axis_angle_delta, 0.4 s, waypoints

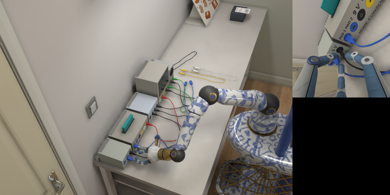R 618 420 884, 89 1 -45, -45 0 -89, 28, tips 0 -20 147, 18 10 147, -21 12 147. Base. Camera 68 1230 2287, 35 -61 -71, -90 -43 -8

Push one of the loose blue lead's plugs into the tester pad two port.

position: -0.9 -0.1 2.3; rotation: -0.01 1.00 0.00 14.1; gripper: 2.5; thumb: 0.0 0.0 0.0; index: 0.0 0.0 0.0; middle: 0.3 -0.2 0.0
base: 0.0 0.0 0.0
